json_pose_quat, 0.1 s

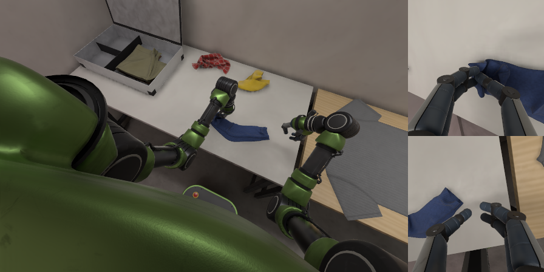R 557 -198 128, 18 0 -98, -17 -98 -3, 14, tips 0 -16 146, 12 15 146, -12 15 146. L 565 183 48, 10 44 -89, -18 -87 -45, 0, tips 0 7 145, 12 -3 147, -12 -3 146. Base. Head 26 64. Camera 89 27 782, 39 19 -90, 44 -90 0
{"right": {"position": [0.557, -0.198, 0.128], "rotation": [0.007, -0.992, 0.088, -0.088], "gripper": 0.014, "thumb": [0.000, -0.016, 0.146], "index": [0.012, 0.015, 0.146], "middle": [-0.012, 0.015, 0.146]}, "left": {"position": [0.565, 0.183, 0.048], "rotation": [0.229, -0.968, 0.101, -0.026], "gripper": 0.000, "thumb": [0.000, 0.007, 0.145], "index": [0.012, -0.003, 0.147], "middle": [-0.012, -0.003, 0.146]}, "base": [0.000, 0.000, 0.000], "head": [0.454, 1.124]}

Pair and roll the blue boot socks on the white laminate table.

{"left": {"position": [0.561, 0.167, 0.051], "rotation": [0.319, -0.942, 0.098, -0.034], "thumb": [0.000, -0.020, 0.128], "index": [0.012, 0.019, 0.134], "middle": [-0.012, 0.016, 0.135]}}
